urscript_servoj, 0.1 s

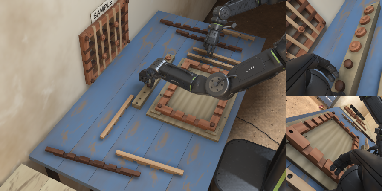R joints 42 49 -67 102 86 -54 -51, 427 -131 86, 0 0 -100, 2 100 0, 39, tips 12 14 105, 20 65 105, 5 65 105, -8 34 56, -18 33 50. L joints 43 24 -44 56 58 -47 -24, 635 188 42, 0 0 -100, -83 56 0, 28, tips 12 -19 105, 20 -60 105, 5 -60 105, -8 -34 55, -17 -33 50. Torso joints 841. Base. Camera 173 1231 1102, 30 -64 -71, -90 -44 1
servoj([0.7361, 0.8615, -1.1739, 1.7721, 1.5043, -0.9459, -0.8975]) # right
rq_move(133) # right
set_thumb([0.012, 0.014, 0.105]) # right
set_index([0.020, 0.065, 0.105]) # right
set_middle([0.005, 0.065, 0.105]) # right
set_ring([-0.008, 0.034, 0.056]) # right
set_little([-0.018, 0.033, 0.050]) # right
servoj([0.7466, 0.4213, -0.7666, 0.9700, 1.0135, -0.8137, -0.4113]) # left
rq_move(166) # left
set_thumb([0.012, -0.019, 0.105]) # left
set_index([0.020, -0.060, 0.105]) # left
set_middle([0.005, -0.060, 0.105]) # left
set_ring([-0.008, -0.034, 0.055]) # left
set_little([-0.017, -0.033, 0.050]) # left
set_torso([0.841])
set_base([0.000, 0.000, 0.0000])

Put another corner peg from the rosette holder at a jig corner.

rq_move(132) # right
set_ring([-0.008, 0.034, 0.055]) # right
servoj([0.7425, 0.4152, -0.7675, 0.9552, 1.0119, -0.7963, -0.4232]) # left
set_index([0.020, -0.060, 0.106]) # left
set_ring([-0.008, -0.033, 0.054]) # left
set_little([-0.018, -0.033, 0.050]) # left
set_base([0.000, 0.000, 0.0001])
